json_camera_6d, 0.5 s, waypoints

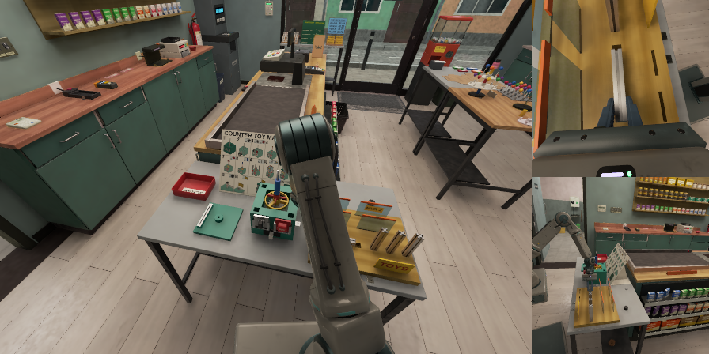R 234 225 821, 48 73 48, -24 64 -73, 19. Base. Head -1 41. Camera 734, 0 -75 -66
{"arm": {"position": [0.234, 0.225, 0.821], "rotation": [0.842, -0.237, -0.485, -0.238, 0.643, -0.728], "gripper": 0.019}, "base": [0.000, 0.000, 0.000], "head": [-0.025, 0.724]}

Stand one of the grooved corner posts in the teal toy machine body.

{"arm": {"position": [0.151, 0.090, 0.776], "rotation": [0.969, 0.194, -0.156, -0.245, 0.645, -0.724], "gripper": 0.000}, "base": [0.000, 0.000, 0.000], "head": [-0.028, 0.725]}
